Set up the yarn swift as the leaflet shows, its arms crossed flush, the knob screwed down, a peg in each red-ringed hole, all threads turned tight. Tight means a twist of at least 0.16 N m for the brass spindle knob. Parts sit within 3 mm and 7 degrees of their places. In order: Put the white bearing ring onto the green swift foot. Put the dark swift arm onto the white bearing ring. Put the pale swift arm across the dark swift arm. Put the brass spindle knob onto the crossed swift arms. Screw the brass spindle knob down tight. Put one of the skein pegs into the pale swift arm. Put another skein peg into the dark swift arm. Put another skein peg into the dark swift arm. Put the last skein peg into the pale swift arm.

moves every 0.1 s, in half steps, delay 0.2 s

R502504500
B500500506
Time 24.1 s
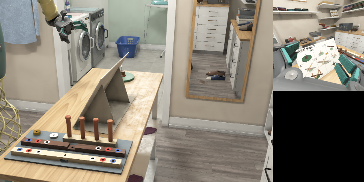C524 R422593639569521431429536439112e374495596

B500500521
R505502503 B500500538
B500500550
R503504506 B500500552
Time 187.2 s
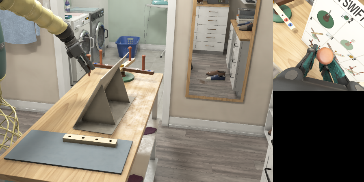C524 R439633618548587512525499403017e377528509

R521524609502484500500
R521524607500486500500
R519524605500490500500
R519526603502494500500
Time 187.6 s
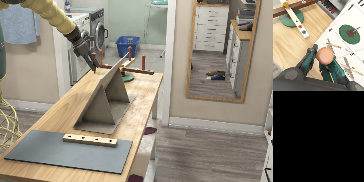C524 R443637641547587517535500406017e391528528

R519526597502496498500e541520579
R517528583502496498500
R518528565502494500500
R519528547502492500500
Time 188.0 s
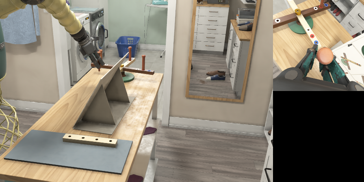C524 R447642664546587519539499408017e404533551

R519526533500492500500
R517520521500492500500
R514516514502494500500
R508512508
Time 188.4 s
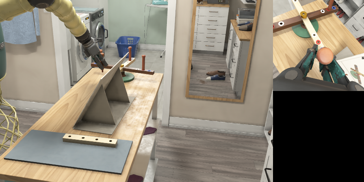C524 R451647671545587522545499410017e407537558

R506508502500498500500
hold
R504504502
hold
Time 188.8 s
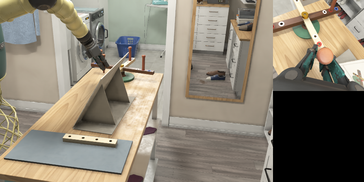C524 R452648672545586523546500411017e408538558

hold
R504504502
R508504504
R518504509
R528506515
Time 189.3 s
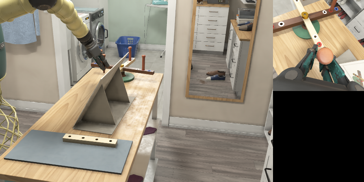C524 R452648673545586523546500411017e408538559

R533508519
R537508521
R535508519
R530510515
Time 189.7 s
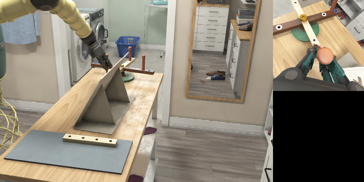C524 R458649676544587523546500411017e410540563

R520512511
R514512504
R506514502
R502516500
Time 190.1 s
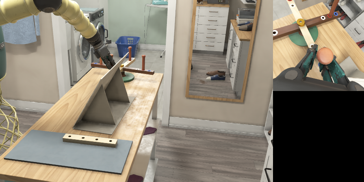C524 R463650678544587523546500411017e411542565

R502518500
R502520502
R502524502
R502526500
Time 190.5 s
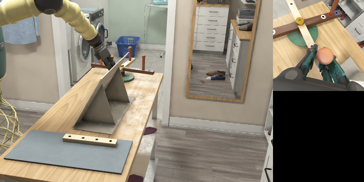C524 R464653679545586523546500411017e412544566

hold
hold
R502502500
hold
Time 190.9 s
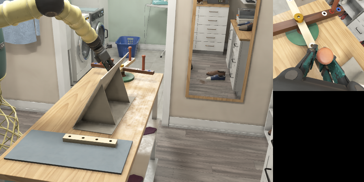C524 R463657679545586523546500411017e412546567

R504504500500500500525
hold
R502504502
hold
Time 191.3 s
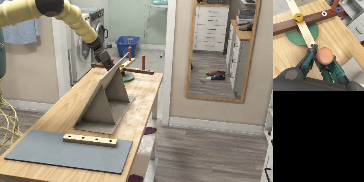C524 R464657678545586523546500411025e412546567

hold
hold
R482492489
R461478477
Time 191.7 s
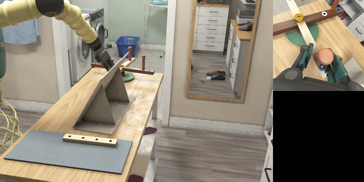C524 R464657679545586523546500411042e412546567

R441462462
R429458454
R430454446
R438450444
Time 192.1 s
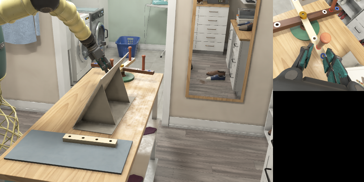C524 R451649671545586523546500411042e408538557

R471440453
R509432468
R550438490
R574450506
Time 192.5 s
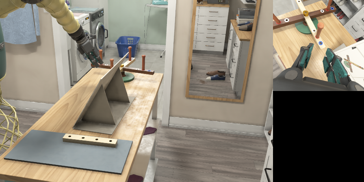C524 R443637662545586524546500411042e402531547

R568464502
R548472492
R526482487
R512492488
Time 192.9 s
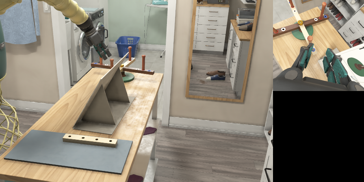C524 R456627661544587523546500411042e398525546

hold
R506504502
hold
hold
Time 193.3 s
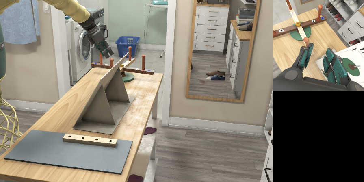C524 R458625659545586523546500411042e397525544

hold
hold
hold
hold
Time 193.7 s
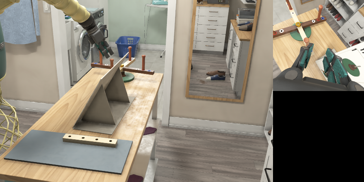C524 R458624659545586523546500411042e397525544

hold
hold
hold
R502504500
hold
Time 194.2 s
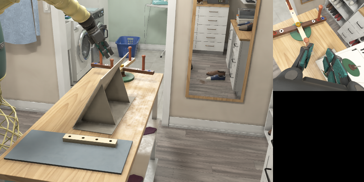C524 R458624659545586523546500411042e397525544

hold
hold
hold
hold
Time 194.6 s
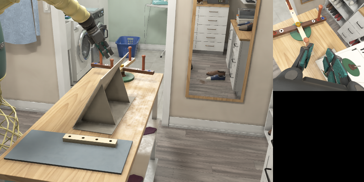C524 R458624659545586523546500411042e397525544

hold
hold
hold
hold
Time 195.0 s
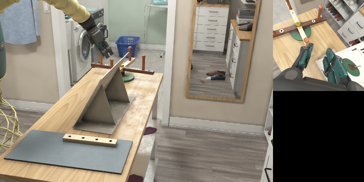C524 R458624659545586523546500411042e397525544

done
